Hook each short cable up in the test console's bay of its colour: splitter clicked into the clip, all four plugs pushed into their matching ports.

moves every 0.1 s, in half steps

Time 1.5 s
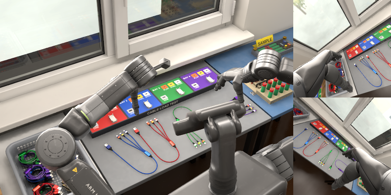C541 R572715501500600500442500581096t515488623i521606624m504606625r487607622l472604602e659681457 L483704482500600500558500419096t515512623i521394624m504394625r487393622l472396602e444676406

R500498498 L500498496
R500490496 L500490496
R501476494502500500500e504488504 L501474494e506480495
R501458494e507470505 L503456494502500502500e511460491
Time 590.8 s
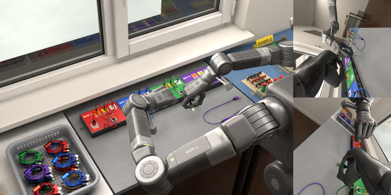C541 R545766544489599508408493462004t519533607i518559609m506546562r490543555l478542550e646720574 L517752536512575565412538472000t517460605i520449608m506456568r490458560l478460555e506724423

R434480564557496531500t501518489i504482488 L432484607494494482500e496542627
R430486569555496533500t502521486i505479485 L436488608497494484500e498524633
R428496573555494533500t502523484i505477483 L443492598497494486500e501508622
R427502573553494533500t502526482i506475480 L455492579497494488500e506496602
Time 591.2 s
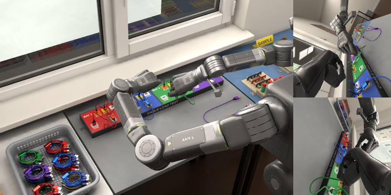C541 R529763560468584544411490455004t519533607i518559609m506546562r490543556l478542550e641719572 L505750557519575563418548468000t517460605i520449608m506456568r490458560l478460555e506730450

R434512566547496530500t503528479i507473477 L471494551
R451526555534498521500 L486496523500496498500
R470540539519498512500t503529478i507472477
R484540524
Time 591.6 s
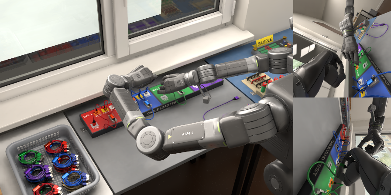C541 R518768571457568559414489451004t519534607i518560609m506546562r490543556l478542550e636724567 L502750562520575563420550466000t517460605i520449608m506456568r490458560l478460555e507729459

R493532515t503528479i507472478
Rt502525483i506475482m500500499r500501499
R502504502t501521487i505478486m500501498r500501498l500501499
R504498500t500517490i504482489
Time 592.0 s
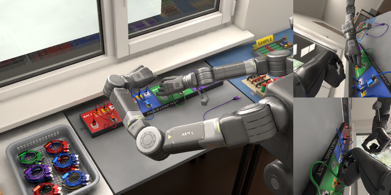C541 R518772573457568559414488451004t520534607i518559609m506546561r490544554l478542550e635726565 L502750562520575563420549466000t517460605i520449608m506456568r490458560l478460555e507729459

Rt499516491i503484490r499500500 Li500502499
Rm500499501l500500501
hold
hold
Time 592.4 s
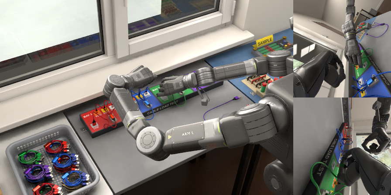C541 R518772573457568559414488451004t517534607i520559609m506545561r489544555l477543550e635726565 L502750562520575563420549466000t517460605i519449608m506456568r490458560l478460555e507729459

L502496498
hold
hold
hold
